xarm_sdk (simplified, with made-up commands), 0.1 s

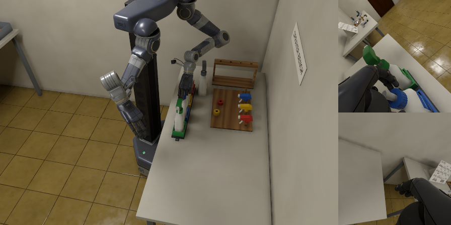R 262 -602 412, 0 0 -100, 97 -25 0, 96, tips 15 -12 123, 21 106 124, 4 106 125, -13 107 122, -28 104 102. L 229 -102 198, -1 0 -100, -21 98 0, 47, tips 14 -16 124, 24 -78 125, 6 -78 126, -10 -40 66, -21 -39 59. Base. Camera 821 -1241 1331, -37 60 -71, 87 50 -3
right.set_servo_cartesian([262.1, -601.9, 411.7, -179.9, -0.2, 75.2])
right.set_gripper_position(850)
right.move_thumb(15.0, -12.1, 123.1)
right.move_index(21.1, 105.7, 124.2)
right.move_middle(4.0, 106.3, 125.3)
right.move_ring(-12.5, 106.7, 121.6)
right.move_little(-28.1, 104.4, 102.2)
left.set_servo_cartesian([229.3, -102.0, 198.1, -179.9, -0.4, -168.0])
left.set_gripper_position(419)
left.move_thumb(14.5, -15.8, 124.4)
left.move_index(24.0, -77.9, 125.5)
left.move_middle(6.5, -78.3, 125.8)
left.move_ring(-9.6, -40.3, 65.7)
left.move_little(-21.5, -39.3, 59.3)
base.move(0.0, 0.0, 0.0)

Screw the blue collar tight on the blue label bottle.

right.set_servo_cartesian([262.2, -601.7, 411.7, -179.9, -0.2, 75.2])
right.move_ring(-12.6, 106.7, 121.6)
left.set_servo_cartesian([229.8, -101.3, 198.0, -180.0, 0.0, -168.1])
left.set_gripper_position(415)
left.move_thumb(15.0, -16.4, 124.4)
left.move_index(24.0, -77.6, 125.5)
left.move_middle(6.5, -77.4, 125.8)
left.move_ring(-9.6, -40.2, 65.4)
left.move_little(-21.3, -39.2, 58.9)
